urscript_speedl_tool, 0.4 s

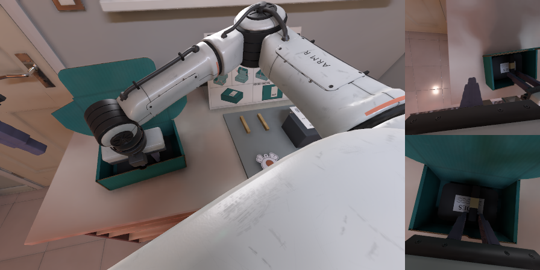R -170 426 238, -9 96 28, 95 0 33, 36. L -412 313 205, 20 98 7, 92 -21 32, 0. Base. Head -31 52. Camera 1333, 0 78 62, 100 0 0

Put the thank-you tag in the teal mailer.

speedl(in_tool([0.010, 0.000, -0.036, 0.00, 0.00, 0.00]), a=5) # right
rq_move(182) # right
speedl(in_tool([0.000, 0.000, 0.000, 0.00, 0.00, 0.00]), a=5) # left
rq_move(255) # left
set_base([0.000, 0.000, 0.000])
set_head([0.00, 0.00])
